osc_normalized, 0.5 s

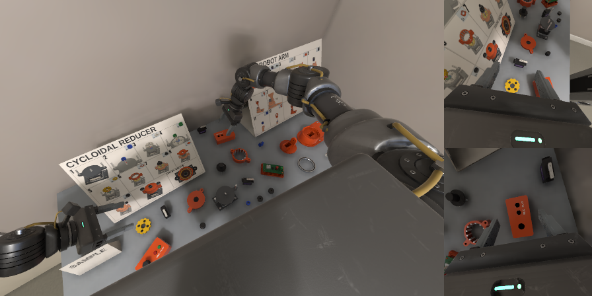R 617 -291 88, 1 39 -92, 100 -4 0, 82. L 360 199 160, 16 -75 -64, -98 -21 0, 74. Base. Camera 115 -31 713, 51 -25 -82, -44 -90 0

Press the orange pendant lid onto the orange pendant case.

[-0.004, -0.039, -0.247, -0.006, -0.013, -0.028, -0.48, 0.000, 0.000, 0.000, 0.000, 0.000, 0.000, -0.35, 0.000, 0.000, 0.000]
